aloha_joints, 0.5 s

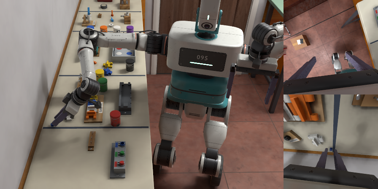R joints 115 68 -123 97 -120 93 -69, 470 -578 35, 9 -64 -76, 99 14 0, 26. L joints 149 35 -118 93 136 -98 50, 397 190 264, 0 0 -100, 0 -100 0, 128. Torso joints 219. Base. Camera 1429 26 1008, -77 -18 -61, -24 97 2
[2.595, 0.614, -2.064, 1.627, 2.369, -1.718, 0.864, 1.00, 2.001, 1.191, -2.153, 1.700, -2.100, 1.616, -1.208, 0.20, 0.219, 0.000, 0.000, 0.000]

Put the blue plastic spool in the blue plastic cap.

[2.595, 0.613, -2.064, 1.626, 2.369, -1.719, 0.864, 1.00, 2.013, 1.221, -2.110, 1.599, -1.968, 1.569, -1.346, 0.20, 0.219, 0.000, 0.000, 0.000]
